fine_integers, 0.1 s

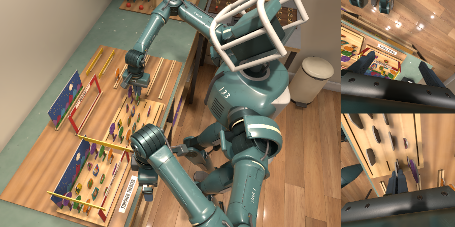R 441 -168 108, 0 1 -100, 97 -25 0, 2. L 350 327 328, 0 0 -100, 0 100 0, 110. Base. Camera 314 617 1046, -2 -58 -81, -100 -1 4
44087,-16780,10792,-24848,-19167,-93,234,34998,32678,32755,19,-31415,7,11000,0,0,0

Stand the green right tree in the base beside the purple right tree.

44092,-16778,10819,-24845,-19172,-95,1934,35000,32677,32754,18,-31415,8,11000,-22,-13,0
